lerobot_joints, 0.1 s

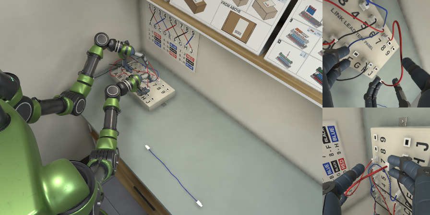R joints -49 41 60 99 47 76, 709 253 142, 78 3 -63, -63 -4 -78, 38, tips 0 -28 146, 12 27 147, -12 27 147. L joints 27 41 78 64 -84 121, 740 372 175, 38 -34 -86, 60 -62 51, 86, tips 0 52 145, 12 -51 146, -12 -52 146. Torso joints 519. Base. Camera 53 -606 1218, 43 49 -76, 75 -66 0
{"right_j1.pos": -48.6, "right_j2.pos": 40.9, "right_j3.pos": 59.9, "right_j4.pos": 98.7, "right_j5.pos": 46.6, "right_j6.pos": 75.9, "right_grip.pos": 30, "right_thumb_x.pos": 0.0, "right_thumb_y.pos": -28.2, "right_thumb_z.pos": 145.8, "right_index_x.pos": 11.5, "right_index_y.pos": 27.0, "right_index_z.pos": 146.7, "right_middle_x.pos": -11.5, "right_middle_y.pos": 27.0, "right_middle_z.pos": 146.7, "left_j1.pos": 26.9, "left_j2.pos": 41.0, "left_j3.pos": 77.7, "left_j4.pos": 63.8, "left_j5.pos": -83.8, "left_j6.pos": 120.9, "left_grip.pos": 69, "left_thumb_x.pos": 0.0, "left_thumb_y.pos": 52.1, "left_thumb_z.pos": 145.2, "left_index_x.pos": 11.5, "left_index_y.pos": -51.5, "left_index_z.pos": 146.4, "left_middle_x.pos": -11.5, "left_middle_y.pos": -51.5, "left_middle_z.pos": 146.3, "t1.pos": 519.5, "forward.pos": 0.0, "left.pos": 0.0, "turn_left.pos": 0.0}

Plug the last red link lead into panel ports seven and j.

{"right_j1.pos": -48.3, "right_j2.pos": 40.5, "right_j3.pos": 59.8, "right_j4.pos": 98.3, "right_j5.pos": 46.2, "right_j6.pos": 76.5, "right_grip.pos": 30, "right_thumb_x.pos": 0.0, "right_thumb_y.pos": -28.0, "right_thumb_z.pos": 145.8, "right_index_x.pos": 11.5, "right_index_y.pos": 26.5, "right_index_z.pos": 146.5, "right_middle_x.pos": -11.5, "right_middle_y.pos": 27.3, "right_middle_z.pos": 146.7, "left_j1.pos": 26.9, "left_j2.pos": 41.0, "left_j3.pos": 77.7, "left_j4.pos": 63.8, "left_j5.pos": -83.8, "left_j6.pos": 120.9, "left_grip.pos": 68, "left_thumb_x.pos": 0.0, "left_thumb_y.pos": 52.2, "left_thumb_z.pos": 145.3, "left_index_x.pos": 11.5, "left_index_y.pos": -51.1, "left_index_z.pos": 146.4, "left_middle_x.pos": -11.5, "left_middle_y.pos": -51.6, "left_middle_z.pos": 146.1, "t1.pos": 519.4, "forward.pos": 0.0, "left.pos": -0.2, "turn_left.pos": 0.0}
